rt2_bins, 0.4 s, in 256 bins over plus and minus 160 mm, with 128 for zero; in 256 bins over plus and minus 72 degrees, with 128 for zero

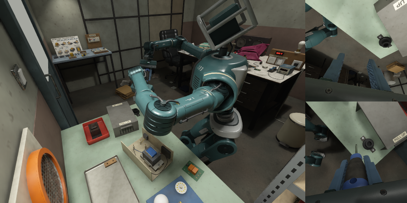R 463 -31 254, 0 39 -92, 91 39 17, 31. L 387 168 224, 0 -42 -91, 99 -12 5, 48. Base. Camera 112 789 662, 30 -77 -56, -94 -34 -3

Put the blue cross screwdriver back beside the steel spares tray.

0 88 154 132 151 150 99 255 137 85 156 101 135 137 129 128 128 128
